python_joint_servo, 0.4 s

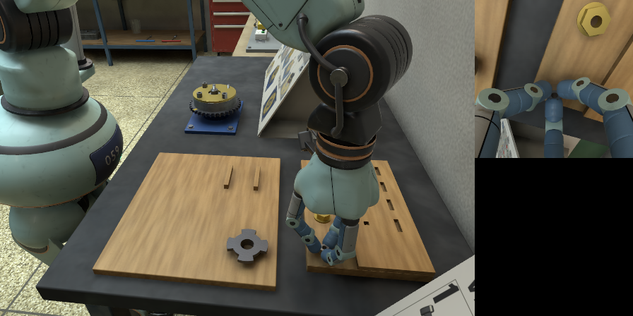R joints 29 46 74 4 53 -22, 516 -299 892, -1 0 -100, 99 -17 -1, 7, tips 0 -11 146, 10 6 146, -10 6 146. Torso joints 282. Base. Camera 443 -610 1246, -11 82 -57, 99 11 -3
arm.servo_j([0.510, 0.811, 1.297, 0.077, 0.932, -0.382])
arm.gripper.move(0.007)
arm.move_thumb(0.000, -0.011, 0.146)
arm.move_index(0.010, 0.006, 0.146)
arm.move_middle(-0.010, 0.006, 0.146)
torso.move(0.282)
base.move(0.000, 0.000, 0.000)

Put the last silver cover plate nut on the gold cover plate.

arm.servo_j([0.459, 0.661, 1.477, 0.069, 0.896, -0.680])
arm.gripper.move(0.000)
arm.move_thumb(0.000, -0.001, 0.141)
arm.move_index(-0.002, -0.001, 0.138)
arm.move_middle(0.004, -0.003, 0.138)
